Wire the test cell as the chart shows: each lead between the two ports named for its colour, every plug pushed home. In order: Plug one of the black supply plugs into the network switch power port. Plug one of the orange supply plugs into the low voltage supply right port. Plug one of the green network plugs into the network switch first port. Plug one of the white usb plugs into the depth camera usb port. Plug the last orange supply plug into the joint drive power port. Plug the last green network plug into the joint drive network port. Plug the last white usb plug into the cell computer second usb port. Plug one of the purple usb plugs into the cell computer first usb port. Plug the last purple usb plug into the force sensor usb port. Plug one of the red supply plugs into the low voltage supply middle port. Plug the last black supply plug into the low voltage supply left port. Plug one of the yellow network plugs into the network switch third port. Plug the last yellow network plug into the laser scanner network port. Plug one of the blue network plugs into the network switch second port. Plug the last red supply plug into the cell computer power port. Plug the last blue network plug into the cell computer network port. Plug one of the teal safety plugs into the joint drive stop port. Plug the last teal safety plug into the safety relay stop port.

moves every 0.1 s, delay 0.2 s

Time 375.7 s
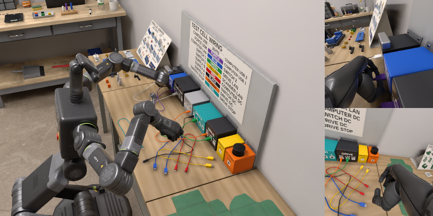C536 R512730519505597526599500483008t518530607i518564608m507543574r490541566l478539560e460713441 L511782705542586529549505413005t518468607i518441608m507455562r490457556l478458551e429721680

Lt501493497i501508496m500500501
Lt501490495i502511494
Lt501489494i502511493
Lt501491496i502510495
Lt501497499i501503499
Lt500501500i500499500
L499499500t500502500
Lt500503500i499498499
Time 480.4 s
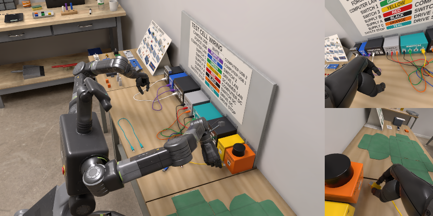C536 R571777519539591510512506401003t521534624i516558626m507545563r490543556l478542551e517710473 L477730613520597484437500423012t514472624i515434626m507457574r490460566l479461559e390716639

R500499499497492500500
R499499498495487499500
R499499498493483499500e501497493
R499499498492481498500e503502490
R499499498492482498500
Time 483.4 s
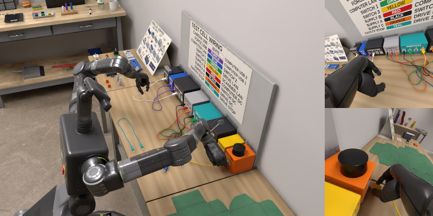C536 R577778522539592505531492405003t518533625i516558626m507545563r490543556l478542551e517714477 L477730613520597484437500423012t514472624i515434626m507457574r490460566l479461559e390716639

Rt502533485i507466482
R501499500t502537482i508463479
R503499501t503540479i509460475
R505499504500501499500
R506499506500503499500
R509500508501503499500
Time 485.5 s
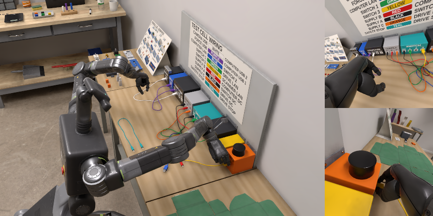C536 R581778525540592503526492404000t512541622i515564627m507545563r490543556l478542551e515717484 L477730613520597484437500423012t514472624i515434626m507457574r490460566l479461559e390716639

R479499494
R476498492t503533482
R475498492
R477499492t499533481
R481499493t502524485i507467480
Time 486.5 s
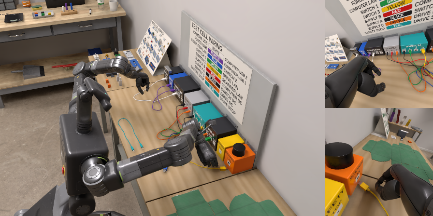C536 R565778522540591505526493404000t516544622i516555625m507543569r490541561l479539555e516711475 L478730613520597484437500423012t514472624i515434626m507457574r490460566l479461559e390716639

R484497522505500498500t502519492i504479491m500500498r500500499l500501499
R490500514t504534483i507466481m500500497r500500497l501500497
R496501504502500500500t503528487i506473486m500500497l501501497
Rt502518492i504482492m500500497r500500497l501501497
Rt501508497i502491497m500500497r500500497l501500497
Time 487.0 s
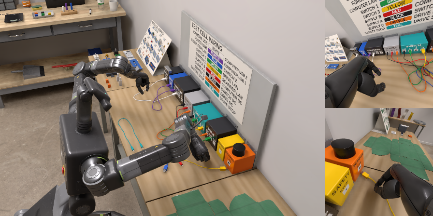C536 R558777531543590511526499404000t515543624i517551625m507544572r490541564l479539558e515711479 L477730614520597484437500423012t514472624i515434626m507457574r490460566l479461559e390716639

Rt501501499i501498499m500500497l500500498
Ri501498499r500500498l500500498
R499498499t500497499i500502500m499500500r499500500l500501500
R499496499t500489500i499510501m500500504r500500503l500500502
R499494499t500484500i498516500m500500506r500500504l501498503
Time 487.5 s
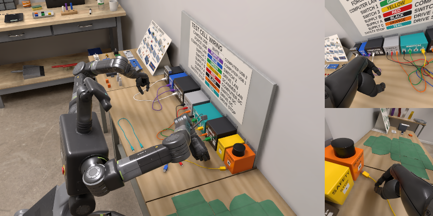C536 R558777531543590511526500404000t515541624i517553626m507544568r490540560l479540554e515710479 L477730613520597484437500423012t514472624i515434626m507457574r490460566l479461559e390716639

R500492499r500500504l500499505
R500492498
R500492498r500500502l500500501
R499493499l500500501
R499494499t500500501r500500501
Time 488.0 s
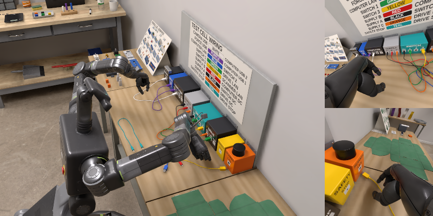C536 R558774531543590511526500404015t515526624i515569626m507544574r490540565l479539559e515709478 L477730613520597484437500423012t514472624i515434626m507457574r490460566l479461559e390716639

hold
Rt500501500
Rt500501500
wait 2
R504499495500503500500
R509498491500507500500
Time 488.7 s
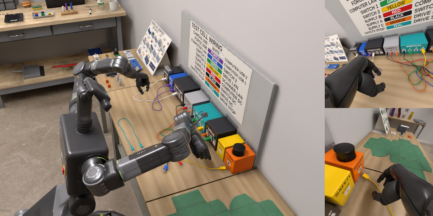C536 R558772531543590511526500404015t515526624i515569626m507544574r490540566l479539560e515708478 L477730613520597484437500423012t514472624i515434626m507457574r490460566l479461559e390716639

R517498485501512500500
R521498482501515499500
R520499482500514499500t500501500
R514499487500510499500
R507498492
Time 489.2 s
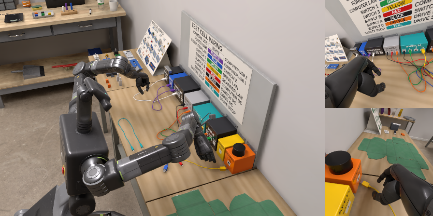C536 R566772525545589503508500400015t515526624i515569626m507544574r490540566l479539560e515711479 L478730613520597484437500423012t514472624i515434626m507457574r490460566l479461559e390716639

R502498496500502500500
hold
hold
hold
R502504499
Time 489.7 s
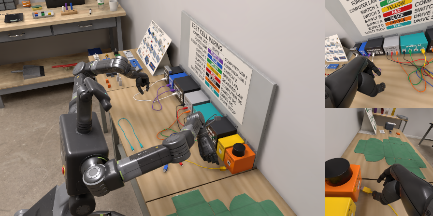C536 R568772523545589501503500400014t515527624i515569626m507544574r490540566l479539560e515712479 L477730613520597484437500423012t514472624i515434626m507457574r490460566l479461559e390716639

R505510499
R510518499
R513522500501501500500
R512522500
R509518499
R505515499
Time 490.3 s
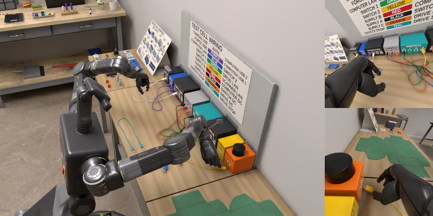C536 R573780523545589501502500400014t515527624i515569626m507544574r490540566l479539560e516718482 L478730613520597484437500423012t514472624i515434626m507457574r490460566l479461559e390716639

R503512499
R501509499
R501505499
R500503499
hold
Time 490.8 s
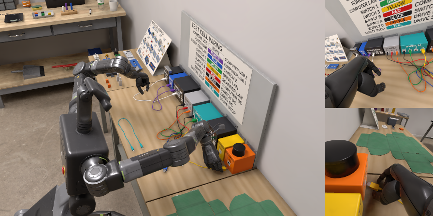C536 R575786523545589501502500400014t515527624i515569626m507544574r490540566l479539560e516722484 L477730613520597484437500423012t514472624i515434626m507457574r490460566l479461559e390716639

Ri500499500
Rt500502500i500497500
Rt500504500i500495500
Ri500494500
Rt500504500i500494500
Rt500503500i500493499
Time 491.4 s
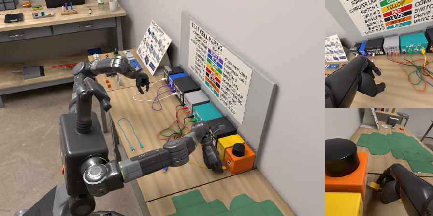C536 R575786523545589501502500400010t515530624i515567626m507544574r490540566l479539560e516722484 L477730613520597484437500423012t514472624i515434626m507457574r490460566l479461559e390716639

Rt500503500i501492499
Rt500504500i501492499
Rt499500500i500498499
Rt501514495i503484494m500500498r500500499l500501498
Rt503529487i506470485m500500497r500500497l501500497
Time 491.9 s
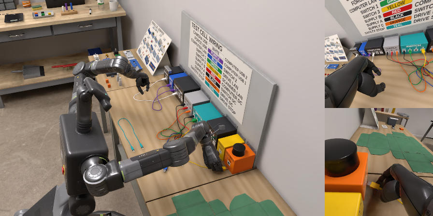C536 R575787523545589501502500400004t516533625i516561626m507544574r490540566l479539560e516722484 L477730613520597484437500423012t514472624i515434626m507457574r490460566l479461559e390716639

Rt505538479i508462478m500500497l501500497
R496500498t504537480m500500497r500500497l501501497
R492499498t504537480m500500497r500500497l501500497
R486498498m500500497l500500498
R483497498i508462478m500500497r500500497l500500498
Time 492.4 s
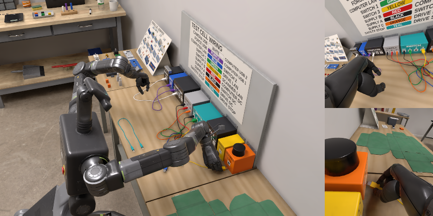C536 R574787523545589501502500400001t516536623i516560625m507544570r490540562l479540556e516722483 L478730613520597484437500423012t514472624i515434626m507457574r490460566l479461559e390716639

R484494498t503530486i506468484m500500497l500500498
R489489498t502522491i505474489m500500497r500501497l500501498
R492480498t501515495i503481493m500500497r500501497l500501498
R493473498m500500497l500501498
R495473498t502517494m500500497r499501498
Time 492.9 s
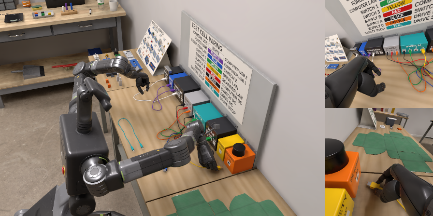C536 R567782523545589501502501400002t515535624i516560625m507544565r491541557l479540552e516718480 L477730613520597484437500423012t514472624i515434626m507457574r490460566l479461559e390716639

R496479497
R498488498m500501499r499502499l500501499
R498494498
R499498499
hold
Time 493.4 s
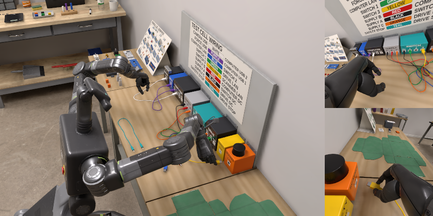C536 R566775522545589501502501400003t515534624i516560625m507545562r490543556l478542551e516713478 L477730613520597484437500423012t514472624i515434626m507457574r490460566l479461559e390716639

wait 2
R501500497500497500500
R502501496500494500500
R504501494500490499500
R505502493500486499500
R507503492501483499500
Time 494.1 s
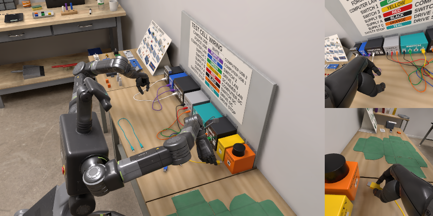C536 R567775522545589504507500400003t515534624i516560625m507545562r490543556l478542550e517712475 L477730613520597484437500423012t514472624i515434626m507457574r490460566l479461559e390716639

R507503492501484499500
R505502494501487499500
R503501496501491499500
R501500497500495500500
R500499498500498500500
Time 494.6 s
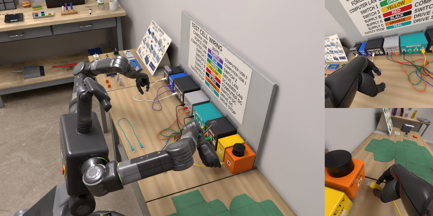C536 R570777519544588515531501405003t515534624i516560625m507545562r490543556l478542550e518710466 L478730613520597484437500423012t514472624i515434626m507457574r490460566l479461559e390716639

hold
hold
hold
hold
R503500500
R506501501499500500500
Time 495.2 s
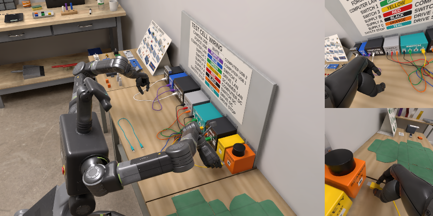C536 R570777519544588517534501406003t515534624i516560625m507545562r490543556l478542550e518710465 L477730613520597484437500423012t514472624i515434626m507457574r490460566l479461559e390716639

R510502502
R512501503499499500500
R511500503
R509500502
R506499501500500500500
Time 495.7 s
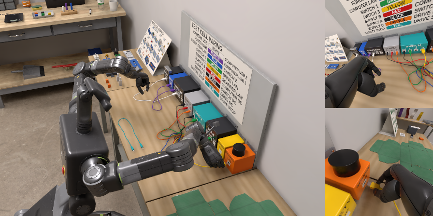C536 R575778521543589516535500406003t515534624i516560625m507545562r490543556l478542550e518712468 L478730613520597484437500423012t514472624i515434626m507457574r490460566l479461559e390716639

R504499500
hold
Rt504522492i504478491
Rt505526489i505474488
Rt505529486i506471485
Rt506533484i507467483
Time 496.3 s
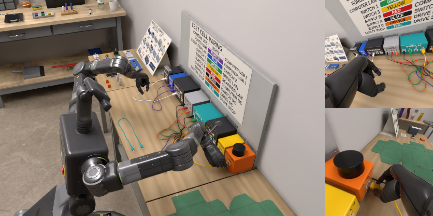C536 R577778521543589516535500406003t515535624i516559625m507545562r490543556l478542550e518712469 L477730613520597484437500423012t514472624i515434626m507457574r490460566l479461559e390716639

R501499500t506537480i508463478
R502499501
R504500503500501500500
R505500505500502500500t507537480
R506500507500503500500
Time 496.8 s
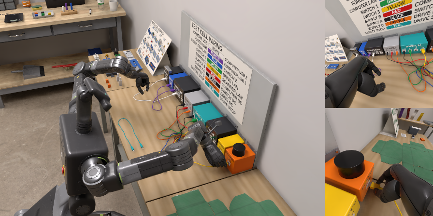C536 R577778522543589515534499406002t515536623i516559625m507545562r490543556l478542550e518713470 L477730613520597484437500423012t514472624i515434626m507457574r490460566l479461559e390716639

R507499507501503499500
R508499508501502499500
R509500507t508534482
R509501507
R507501505t507533482i509459477
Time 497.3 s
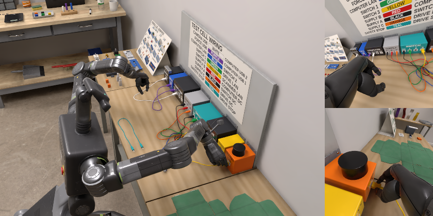C536 R579778524544589513530499405001t513538622i515562626m507545563r490543556l478542550e517715475 L477730613520597484437500423012t514472624i515434626m507457574r490460566l479461559e390716639

hold
R505500504
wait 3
R503500503
R502500501500500500500
R502499500
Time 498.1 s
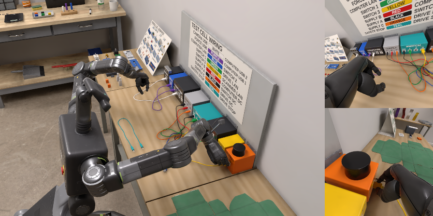C536 R580778524544589513529499404000t510540621i515564626m507545563r490543556l478542550e517715476 L477730613520597484437500423012t514472624i515434626m507457574r490460566l479461559e390716639

R502499500t507524489i506466485
R501499500t502509497i502488497
Rt500499500i500501500
Ri500501500
Rt500498500i499501500
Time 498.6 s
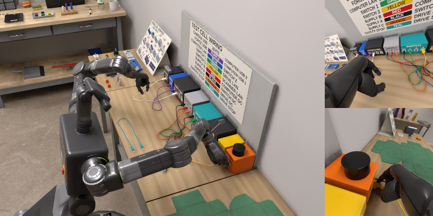C536 R580778524544589512529499404001t510539622i515565626m507545563r490543556l478542550e517715476 L477730613520597484437500423012t514472624i515434626m507457574r490460566l479461559e390716639

R500499499i500501500
Rt500496500i500503499
Ri500503499
Rm500500501
Rt503495501i500498500m500499505r500499502l500499503
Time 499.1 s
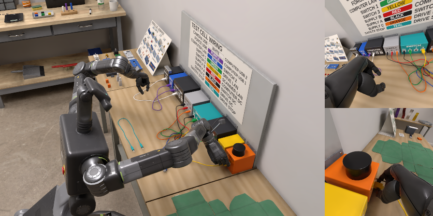C536 R580778524544589513529499404007t510535622i515569626m507545563r490543556l478542550e517715476 L477730613520597484437500423012t514472624i515434626m507457574r490460566l479461559e390716639

Rt504495502m500499506r500498506
R498496498t504495502i500496500m499500506r500499504l501498506
R496492497m499501504r500499506l501499503
R493487496t501498501m500500502r500499505
R489483495m500500502l500500502
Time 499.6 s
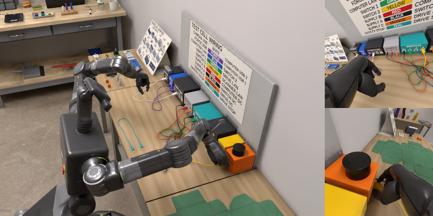C536 R580777524544589512529499404012t514529624i515567626m506545569r490541561l478540556e517714475 L478730613520597484437500423012t514472624i515434626m507457574r490460566l479461559e390716639

R481480493m500500502
R474479490t501500500m500500502r500500502
R469479488501500500500m500500502r500500501l500500502
R469481487
R475485489m500500502l501500501e497485486
